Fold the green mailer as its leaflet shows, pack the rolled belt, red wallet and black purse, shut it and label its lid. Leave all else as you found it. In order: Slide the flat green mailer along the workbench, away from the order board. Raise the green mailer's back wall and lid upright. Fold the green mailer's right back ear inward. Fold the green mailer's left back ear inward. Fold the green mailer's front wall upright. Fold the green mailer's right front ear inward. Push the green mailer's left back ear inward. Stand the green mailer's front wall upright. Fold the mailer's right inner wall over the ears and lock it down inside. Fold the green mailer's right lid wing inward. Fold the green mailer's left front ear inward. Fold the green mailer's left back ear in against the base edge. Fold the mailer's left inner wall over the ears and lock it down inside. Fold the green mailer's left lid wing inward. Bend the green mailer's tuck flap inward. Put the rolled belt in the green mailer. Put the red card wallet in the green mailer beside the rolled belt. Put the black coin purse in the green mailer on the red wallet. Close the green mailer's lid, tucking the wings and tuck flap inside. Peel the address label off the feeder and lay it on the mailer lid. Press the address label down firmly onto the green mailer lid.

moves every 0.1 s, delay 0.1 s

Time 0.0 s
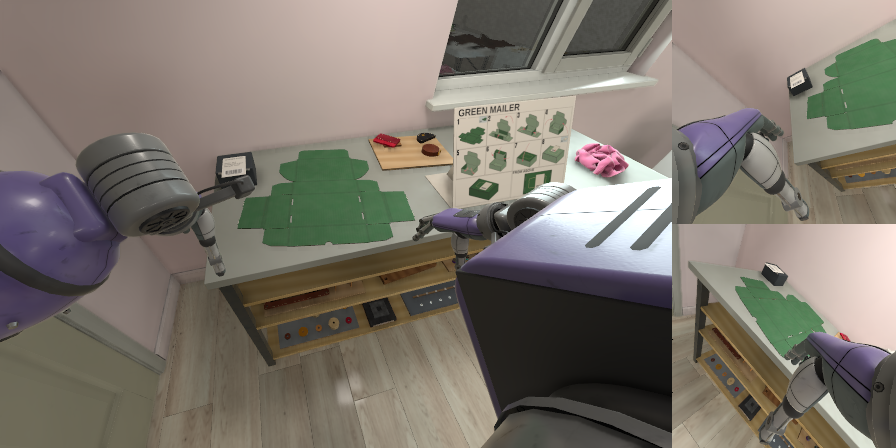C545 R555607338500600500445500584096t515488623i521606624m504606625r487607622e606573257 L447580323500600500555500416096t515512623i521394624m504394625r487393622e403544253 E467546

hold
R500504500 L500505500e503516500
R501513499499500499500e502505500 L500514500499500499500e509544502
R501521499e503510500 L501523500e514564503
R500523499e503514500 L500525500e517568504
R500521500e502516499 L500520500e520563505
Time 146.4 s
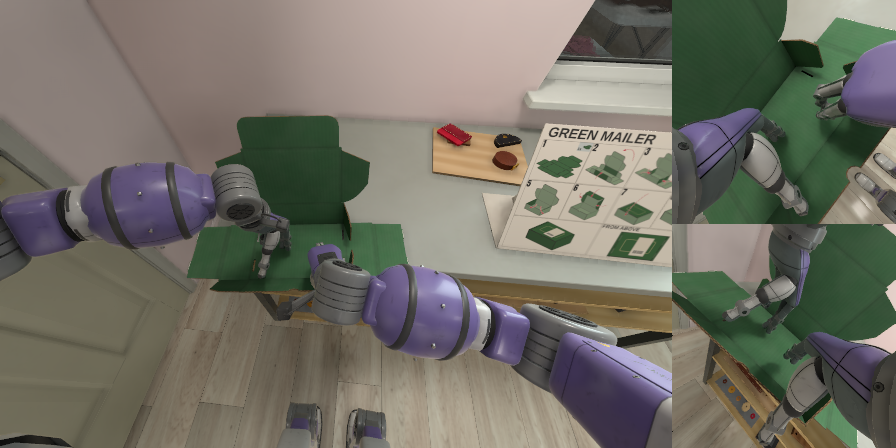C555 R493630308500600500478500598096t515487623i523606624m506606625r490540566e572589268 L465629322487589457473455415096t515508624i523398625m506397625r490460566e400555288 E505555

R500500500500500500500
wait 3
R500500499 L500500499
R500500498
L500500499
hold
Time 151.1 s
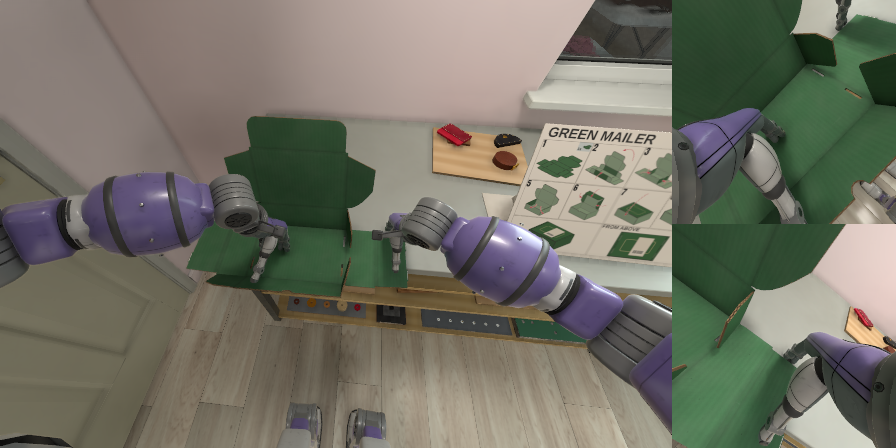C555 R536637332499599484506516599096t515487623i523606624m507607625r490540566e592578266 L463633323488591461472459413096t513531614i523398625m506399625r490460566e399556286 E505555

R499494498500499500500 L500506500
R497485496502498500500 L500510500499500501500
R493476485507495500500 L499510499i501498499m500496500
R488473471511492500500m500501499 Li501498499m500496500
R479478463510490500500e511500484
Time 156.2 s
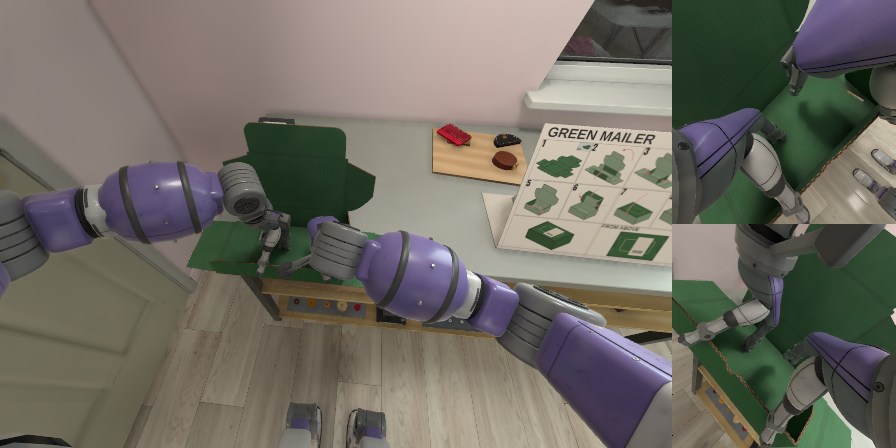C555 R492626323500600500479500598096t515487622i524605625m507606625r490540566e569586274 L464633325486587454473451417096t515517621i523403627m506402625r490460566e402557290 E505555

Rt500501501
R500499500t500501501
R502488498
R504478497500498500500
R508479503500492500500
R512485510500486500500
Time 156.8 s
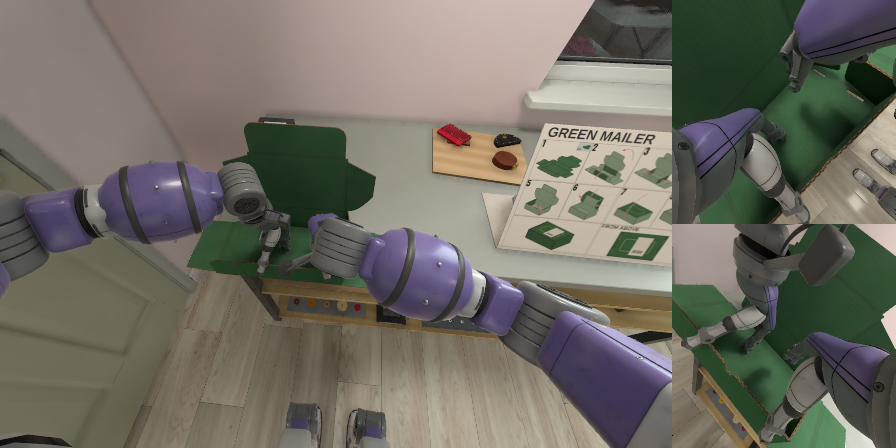C555 R493620322500600500477500597096t515488623i524605625m507606625r490540566e571584276 L464633325486587454473451417096t515517621i523403627m506402625r490460566e402557290 E505555

R514491516501482500500
R514494518501481501500
R515496519501481501500
R515496520500481500500
R514496519500481500500
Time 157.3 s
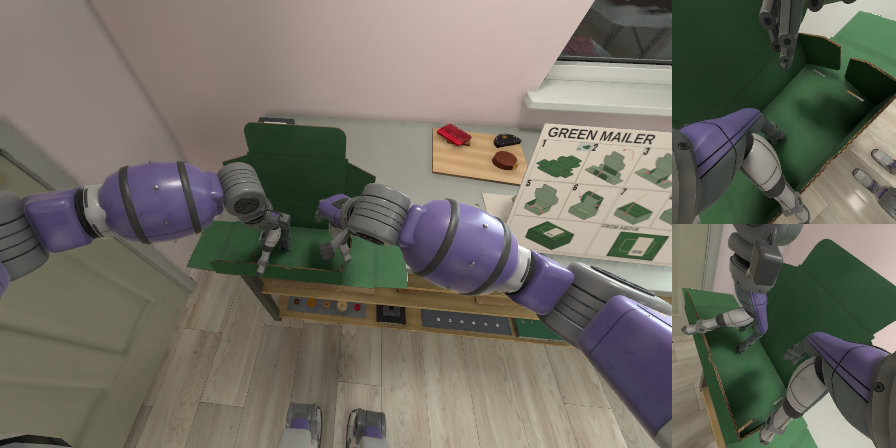C555 R500616330499600502446498584096t515488623i524605625m507606625r490540566e584575279 L464633325486587454473451417096t515517621i523403627m506402625r490460566e402557290 E505555

R514497518501481501500
R513502515501481501500
R510507510500482501500e510485505
R507515504500483500500
R505521498500483500500
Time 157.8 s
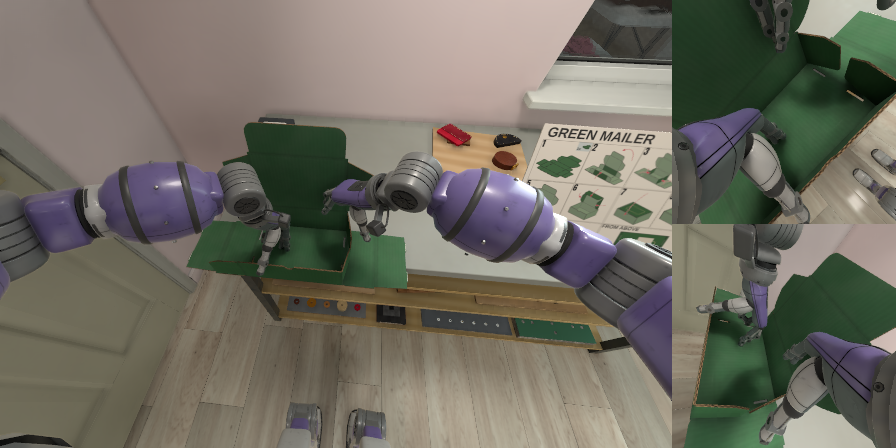C555 R507616337497600502421497561096t515488623i524605625m507606625r490540566e590567281 L464633325486587454473451417096t515517621i523403627m506402625r490460566e402557290 E505555

R504524495500484500500
R504523496500485500500
R503523496500487500500
R502520496500491500500
R500516494500495500500
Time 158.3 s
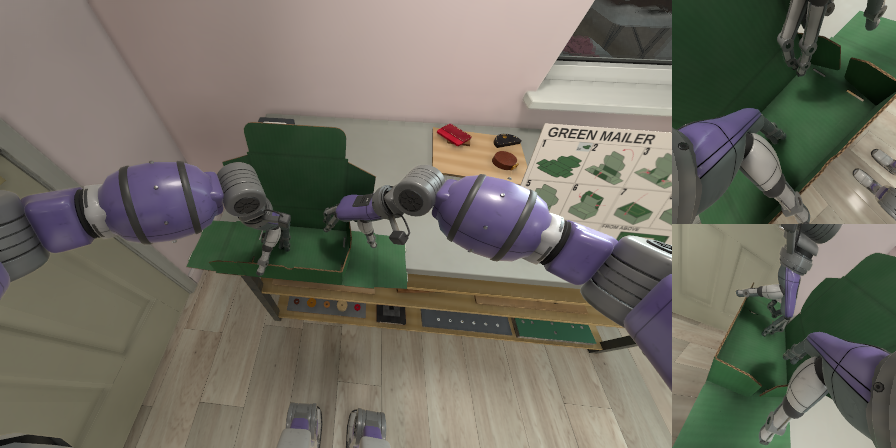C555 R509628335497600501408497538096t515488623i524605625m507606625r490540566e589568281 L464633325486587454473451417096t515517621i523403627m506402625r490460566e402557290 E505555

R499511493
R499509491
R499508491
R499506494
R500503499
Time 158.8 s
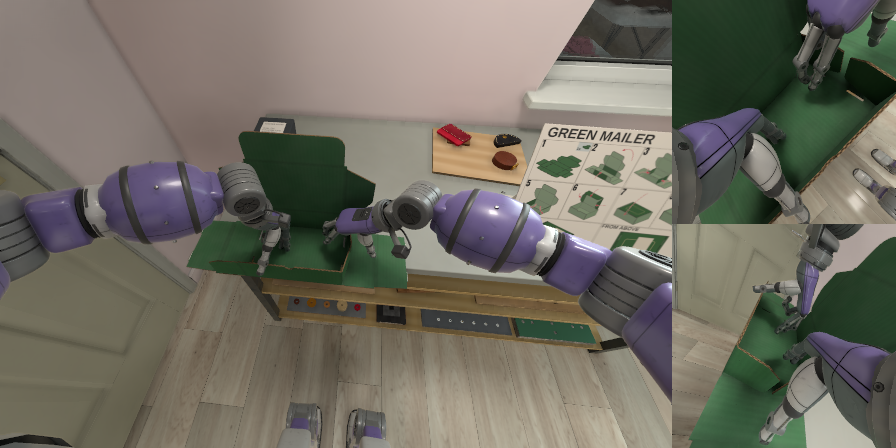C555 R508633331497600502407496536096t515488623i524605625m507606625r490540566e590570279 L464633325486587454473452417096t515517621i523403627m506402625r490460566e402557290 E505555

R501498504
R501492508
R500482508499502500500
R500473506500505500500
R503467502501508501500
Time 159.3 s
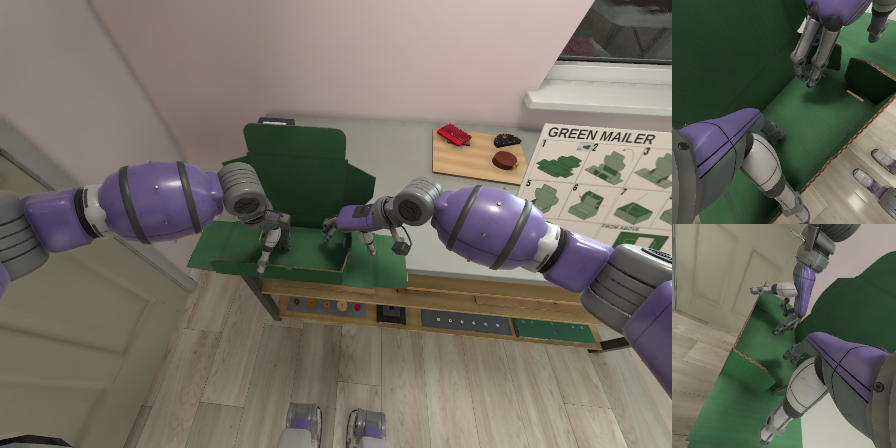C555 R508628332497600501407497537096t515488623i524605625m507606625r490540566e591568280 L464633325486587454473451417096t515517621i523403627m506402625r490460566e402557290 E505555

R507468496501510502500
R517482485502512503500e526494479
R526498474504514505500
R531507468505516507500
R532508467505516507500
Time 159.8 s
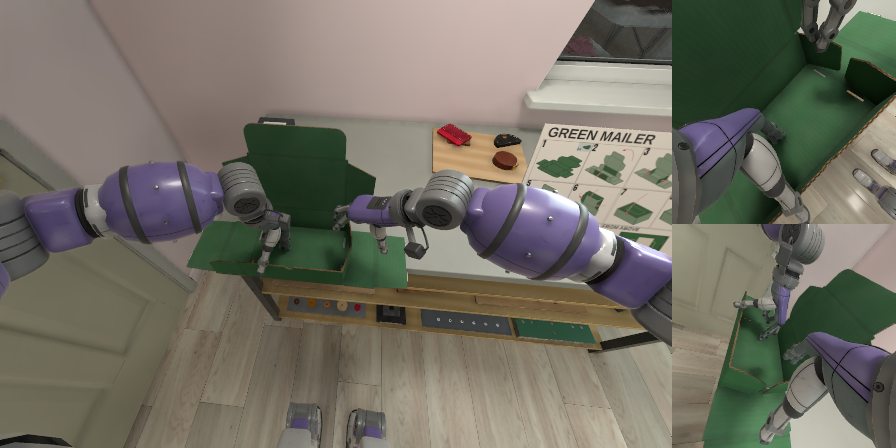C555 R517618325492599508418489556096t515488623i524605625m507606625r490540566e604566265 L464633325486587454472451417096t515517621i523403627m506402625r490460566e402557290 E505555

R531508468505516507500
R528507470504515506500
R523506476503511505500
R517504483503508503500
R509503491
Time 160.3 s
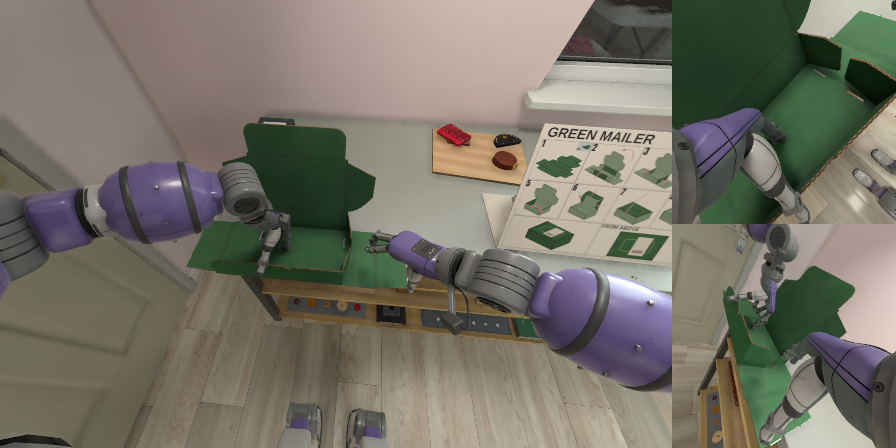C555 R531621310484597519437475573096t515488623i524605625m507606625r490540566e615565241 L464633325486587454473452417096t515517621i523403627m506402625r490460566e402557290 E505555

R502502497500502500500
R500501501
hold
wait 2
R500501502
R500502503
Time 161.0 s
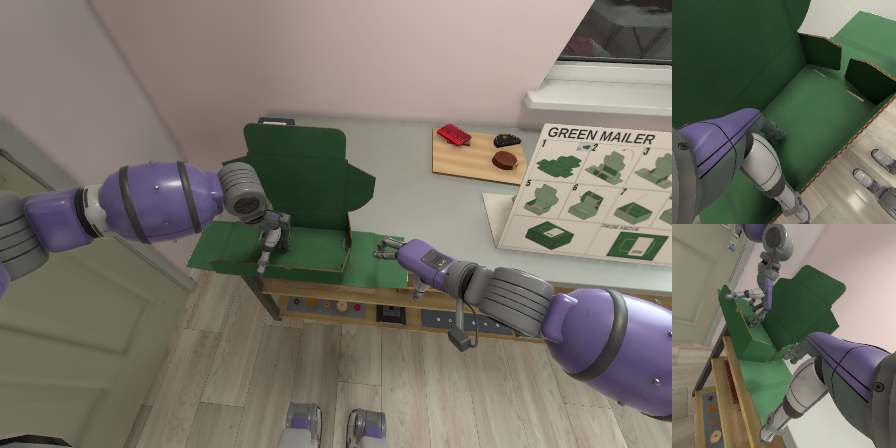C555 R532621309484597520439474575096t515488623i524605625m507606625r490540566e615565239 L464633325486587454473451417096t515517621i523403627m506402625r490460566e402557290 E505555

hold
hold
hold
R500504496503502503500t500505501i500494500m500494500 L498510496
R499509490507504506500t500511501i500489500m500489500 L498511496
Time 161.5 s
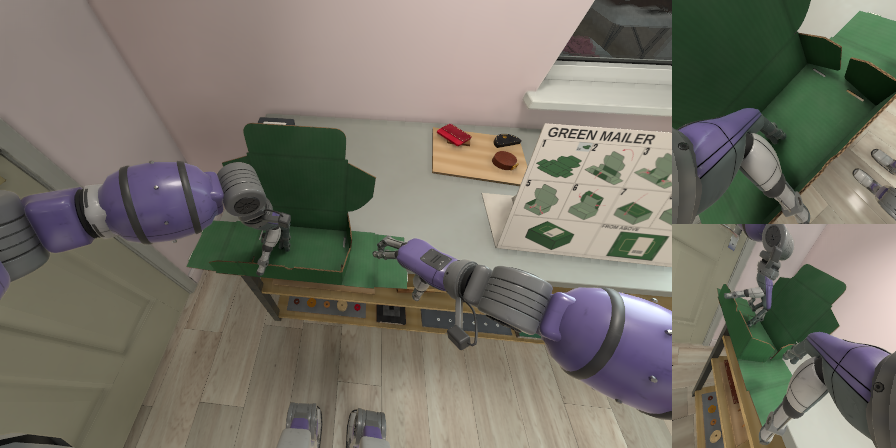C555 R532622309483596522440472575096t515489623i524603625m507605625r490540566e615566238 L464633325486587454472452417096t515517621i523403627m506403625r490460566e402557290 E505555

R499514485511506508500t500511501i500488500m500488500 L498512496
R498516484513507509500t500513500i500488500m500488500 L498513495
R498519486514507509500t500512500i500488500m500488500 L498514495
R498521489515508508500t500511500i500494500m500489500 L498515495i501497500
R498522490516508508500t500506500i500495500m500495500
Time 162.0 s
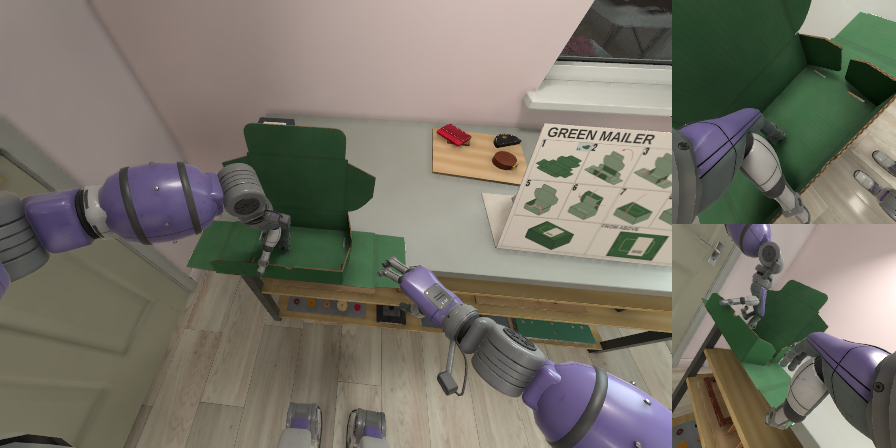C555 R531630302472584546456446572062t515508624i524584625m506586625r490540566e600579209 L464633326486588455472453416096t514518621i522405627m506404626r490460566e402557290 E505555

R498524489516508507500t500501500i500499500m500499500
R498524489516507507500t501511499i499493500m500496499r500500498
R497524490516507508500t500501500i500499500m500498500r500501500
R494528494514507508500t500509500i500495500m500495500r500500499
R491533497512506507500t499496500i500502500m500500501r500500501
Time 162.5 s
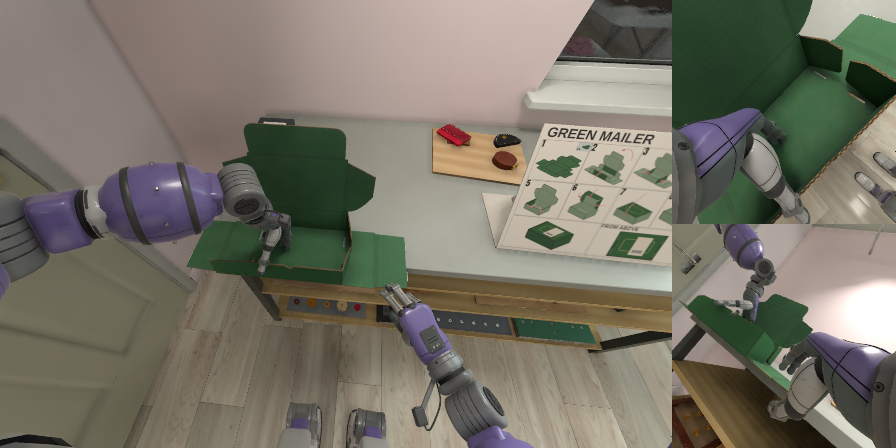C555 R530643297469563571474423558051t515515624i524580625m506581625r490541566e559592190 L464633326487588455472453416096t514518621i522405627m506403625r490460566e402557290 E505555

R489539503507503504500t500497500i500502500e472517526
R488543509e485517534
R490536519m500501500e491516537
R491524526499500500500e494513535
R493512529
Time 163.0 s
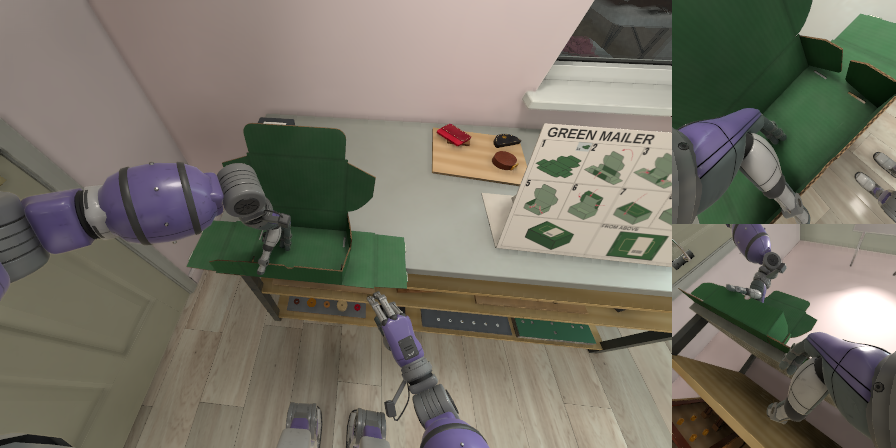C555 R524661304469557576479418553055t515512624i524582625m506582626r490540566e549600207 L464633326487588455472453416096t514518621i522405627m506403625r490460566e402557290 E505555

R497502527
R501490517
R503480506499499500500
R504472502499497500500
R502468503499495500500
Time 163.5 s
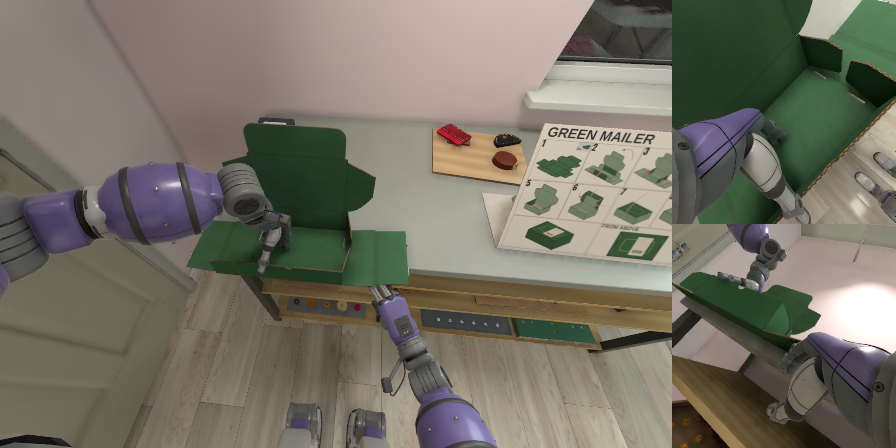C555 R524654311467558575477418553054t515512624i524582625m506581626r490540566e552600208 L464633326487589456472454416096t515520620i522405627m506403625r490460566e402557290 E505555

R499466504499494499500
R496466505498493498500
R496467505497492498500
R498468506496491498500
R502469507496490498500
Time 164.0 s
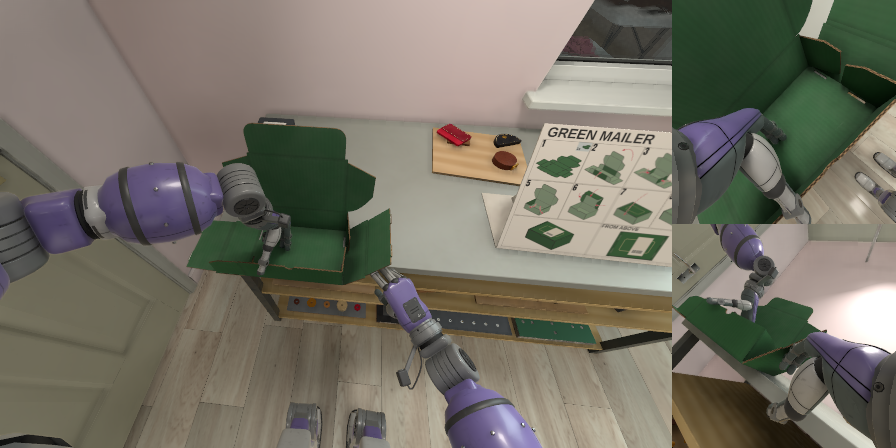C555 R523637313460563567468422553054t515512624i523581625m506582626r490540566e570596205 L464633326486588455472453416096t515519620i522405627m506403625r490460566e402557290 E505555

R505471507497489498500
R505474507497489498500i501502500
R504477507497489498500
R504480507497491498500
R503485506497493498500
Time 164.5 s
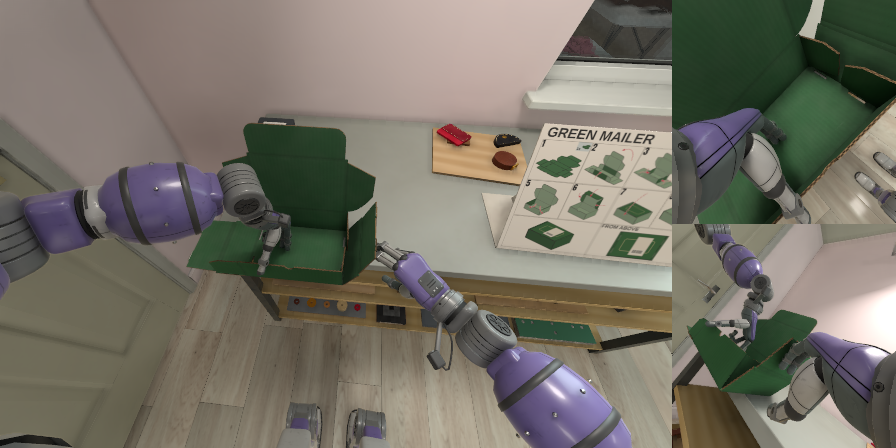C555 R525623315451568555455427551055t515512624i524581625m506582626r490540566e595586217 L464633326486588455472453416096t515519620i522405627m506403625r490460566e402557290 E505555

R502492504498495499500i500502500
hold
R500500501
hold
R499500502
R498501506500496500500
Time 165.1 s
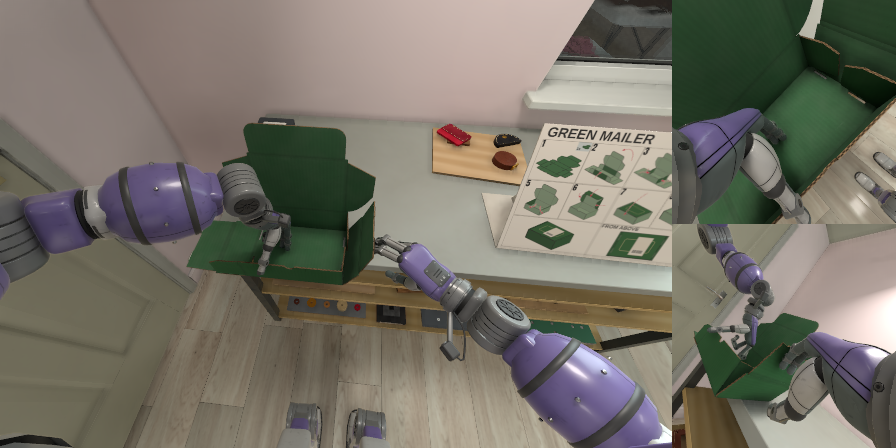C555 R526621315449569551452428550055t515512624i524582625m506582626r490540566e600583221 L464633326486588455472453416096t515519620i522405627m506403625r490460566e402557290 E505555

R497501510500492500500
R497502512501490501500
R496502512501489501500
R495501512500489501500
R496501513500489501500e498500524
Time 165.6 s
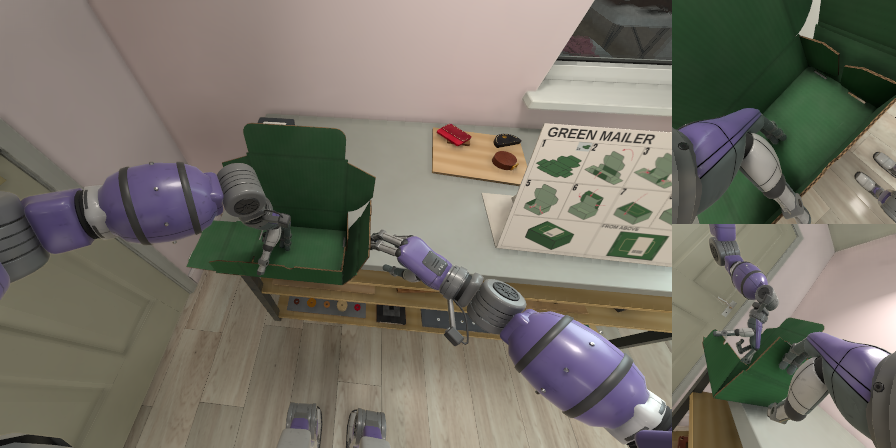C555 R524621320441568544446426540055t515512624i524582625m506582626r490540566e601582233 L464633326486588455472453416096t515519620i522405627m506403625r490460566e402557290 E505555

R494502512501489501500
R491502512501489501500
R488502511500489502500
R487501511500488502500
R486502510501489502500i500501501
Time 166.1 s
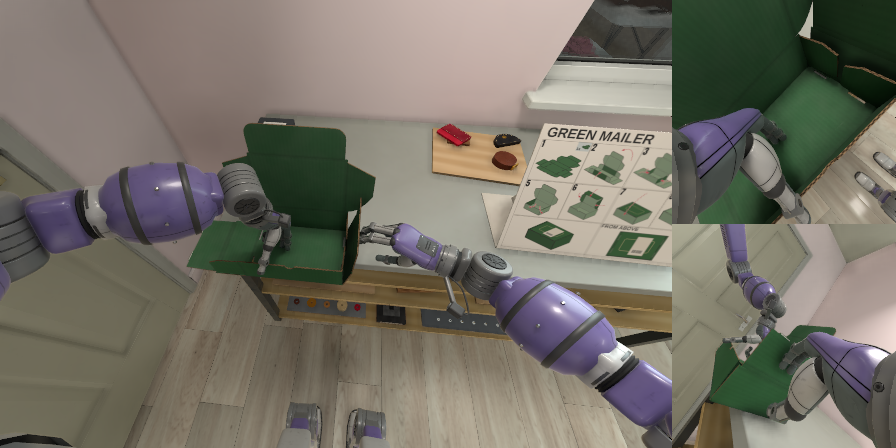C555 R519622325431565532441424528055t515512624i524582625m506582626r490540566e597584246 L464633326486588455472453416096t515519620i522405627m506403625r490460566e402557290 E505555

R485502510501489501500
R481502509500489501500
R477501510500489500500
R474501510499490498500i500501500
R473501509499491495500
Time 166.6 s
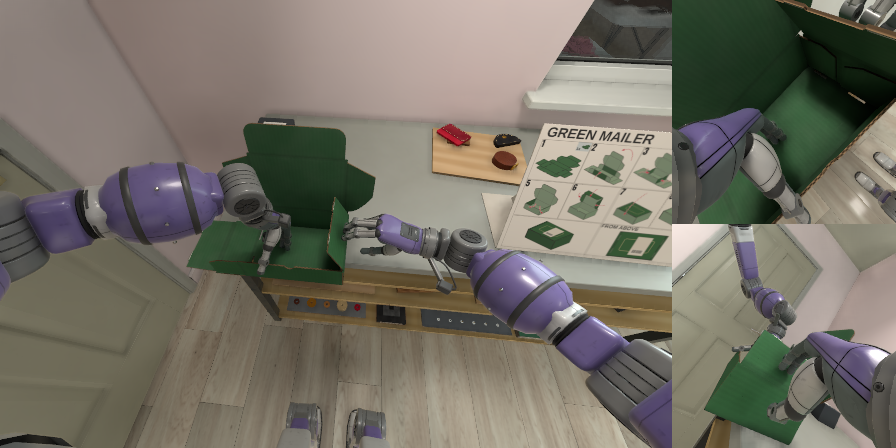C555 R509622329425564518438423514054t515512624i524579626m506582626r490540566e589585260 L464633326486588455472453416096t515519620i522405627m506403625r490460566e402557290 E505555

R480502506498494490500i500504499
R488502504498496486500
R494502503498497484500i500501499
R494502503498497484500i500499500
R495503503497497484500
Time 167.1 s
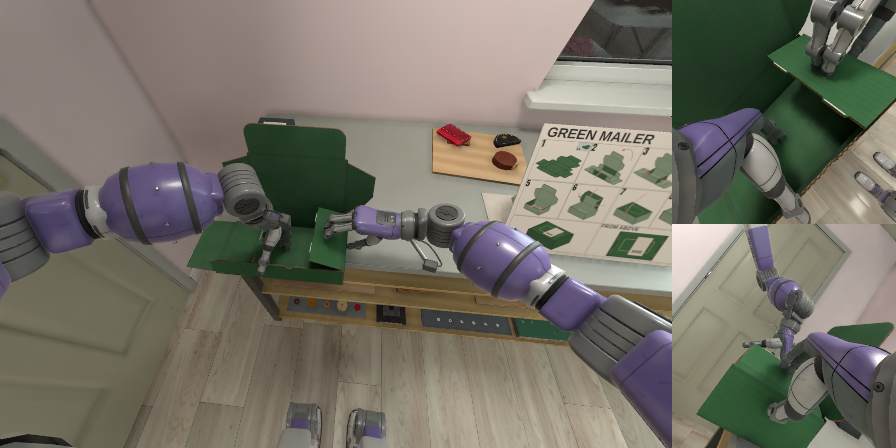C555 R502623330439579508422438509055t515512624i524583625m506581625r490540566e590577271 L464633326486588455472453416096t515519620i522405627m506403625r490460566e402557290 E505555

R495505503497498484500
R495506502498499484500m500501500
R494507502498500484500
R495508502498500484500
R495508502498500484500
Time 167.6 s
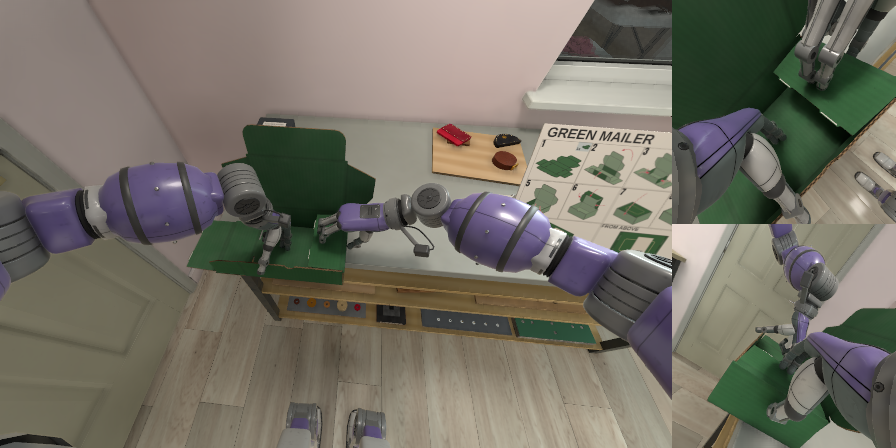C555 R501626331464593504407464510055t515512624i524582625m506582625r490540566e590566282 L464633326486588455472453416096t515519620i522405627m506403625r490460566e402557290 E505555

R496508501498500485500
R496508501499500487500
R497507501499500489500m500500501
R498506502499500491500
R499504502499500495500
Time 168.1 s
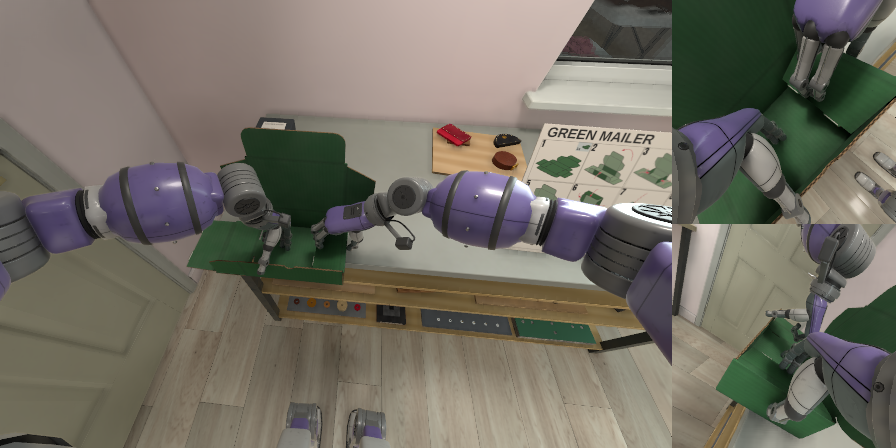C555 R500629331487599502401487510056t515512624i524582625m506583625r490540566e585558290 L464633326486588455472453416096t515519620i522405627m506403625r490460566e402557290 E505555

R500503502499500498500m500499500
Rm499498500
hold
R499501501500500499500t500503500m500499500
R498502501499500494500t500505500
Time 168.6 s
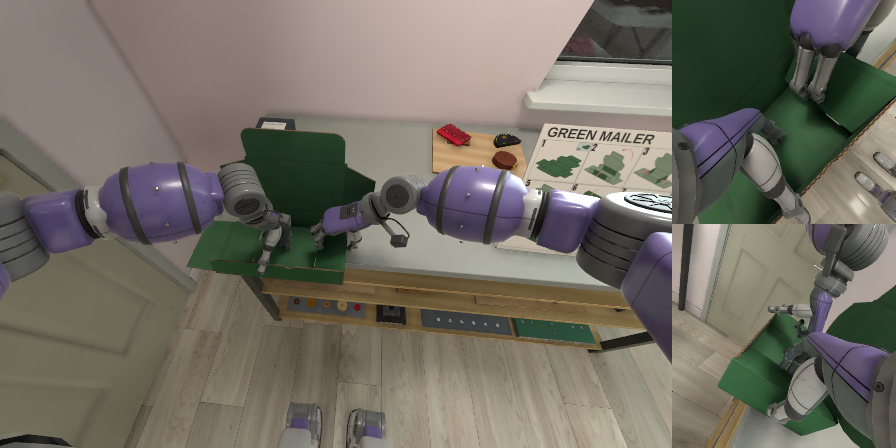C555 R500630331490599501401490510056t515512624i524582625m506583626r490540566e585558291 L464633326486588455472453416096t515519620i522405627m506403625r490460566e402557290 E505555

R497502501498500489500
R497503501498500487500t500501500i500499500
R497504501499500487500t500507499i500496500m500496499r500500499
R499505501499500490500r500500498
R501506501499500492500t500508499
